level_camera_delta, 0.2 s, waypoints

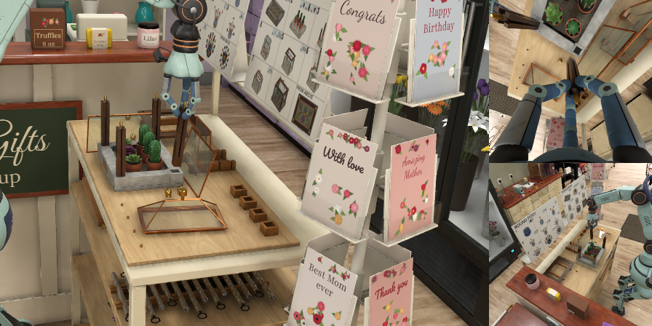R -115 547 1640, -3 100 -2, 94 4 35, 12, tips 0 -7 146, 15 8 148, -15 8 148. Base. Camera 1617, 3 38 93, 100 -7 0

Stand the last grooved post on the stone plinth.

R485508525500500501489t500504498i483496492m516496492 B500500500
